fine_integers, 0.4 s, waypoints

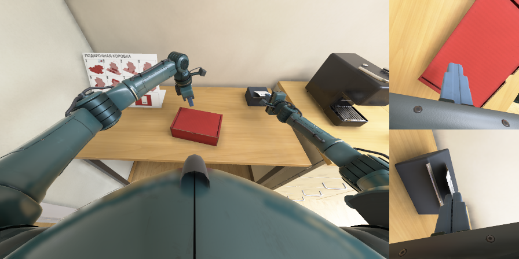R 698 -406 917, 96 -5 -27, 27 -1 96, 0. L 595 17 951, 7 -20 -98, -98 -17 -4, 0. Base. Head 0 52. Camera 104 0 1372, 62 0 -79, 0 -100 0
69752,-40565,91688,14368,13695,10345,5,59514,1655,95112,23062,-19517,2873,0,0,0,0,-3,9074

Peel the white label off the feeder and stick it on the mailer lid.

65753,-34564,95688,14401,13738,10338,5,59574,1667,95174,23066,-19518,2877,0,-20,-31,-1,161,9032
